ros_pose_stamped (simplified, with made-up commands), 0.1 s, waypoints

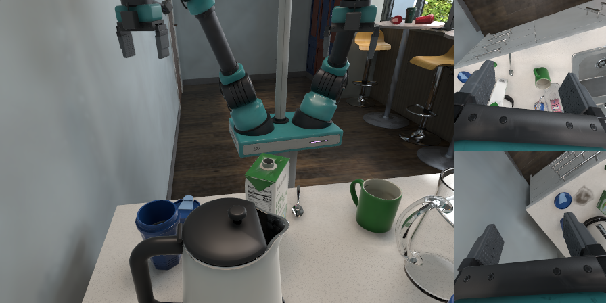R 471 -526 361, 0 0 -100, 47 88 0, 88. L 530 -23 334, 0 0 -100, 51 86 0, 94. Camera 1231 -440 479, -87 12 -48, 16 99 -5
right_pose: {position: {x: 0.4714, y: -0.5264, z: 0.3610}, orientation: {x: 0.240, y: 0.971, z: 0.000, w: 0.000}}
right_gripper: {position: 0.0879}
left_pose: {position: {x: 0.5297, y: -0.0234, z: 0.3343}, orientation: {x: 0.264, y: 0.964, z: 0.000, w: 0.000}}
left_gripper: {position: 0.0940}

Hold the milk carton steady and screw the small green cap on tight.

right_pose: {position: {x: 0.4975, y: -0.4882, z: 0.3149}, orientation: {x: 0.077, y: 0.997, z: -0.007, w: -0.012}}
right_gripper: {position: 0.0849}
left_pose: {position: {x: 0.5298, y: -0.0234, z: 0.3341}, orientation: {x: 0.264, y: 0.964, z: 0.000, w: 0.000}}
